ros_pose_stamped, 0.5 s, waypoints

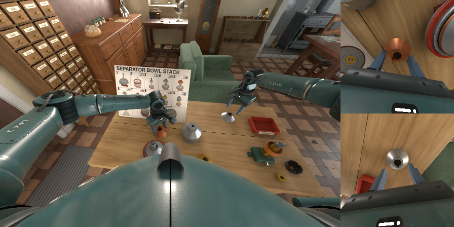R 555 -369 82, 0 0 -100, 85 53 0, 59. L 445 59 41, 0 0 -100, -68 73 0, 59. Base. Head 0 50. Camera 106 0 572, 64 0 -77, 0 -100 0
right_pose: {position: {x: 0.5546, y: -0.3685, z: 0.0817}, orientation: {x: 0.483, y: 0.876, z: -0.001, w: 0.000}}
right_gripper: {position: 0.0588}
left_pose: {position: {x: 0.4454, y: 0.0592, z: 0.0410}, orientation: {x: -0.366, y: 0.931, z: 0.002, w: 0.001}}
left_gripper: {position: 0.0589}
base: {forward: 0.0000, left: 0.0000, turn_left: 0.000}
head: {pan: 0.001, tilt: 0.874}

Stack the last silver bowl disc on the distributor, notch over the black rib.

right_pose: {position: {x: 0.5545, y: -0.3685, z: 0.0818}, orientation: {x: 0.483, y: 0.876, z: -0.001, w: 0.000}}
left_pose: {position: {x: 0.4453, y: 0.0595, z: 0.0365}, orientation: {x: -0.366, y: 0.931, z: 0.003, w: 0.001}}
left_gripper: {position: 0.0279}
base: {forward: -0.0002, left: -0.0002, turn_left: 0.000}
